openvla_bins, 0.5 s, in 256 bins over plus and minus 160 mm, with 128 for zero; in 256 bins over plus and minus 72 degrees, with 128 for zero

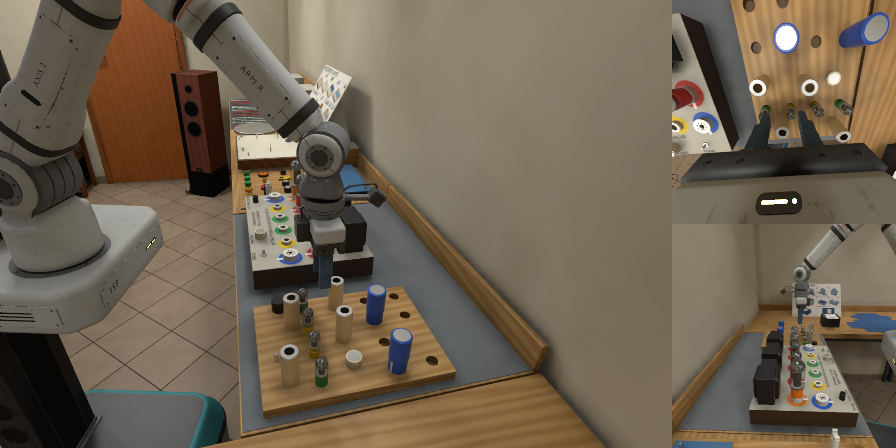R -25 86 660, -3 88 48, 25 48 -84, 39. Base. Camera 532, 3 -88 -48

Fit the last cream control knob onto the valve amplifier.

169 175 80 128 128 128 90 128 128 128
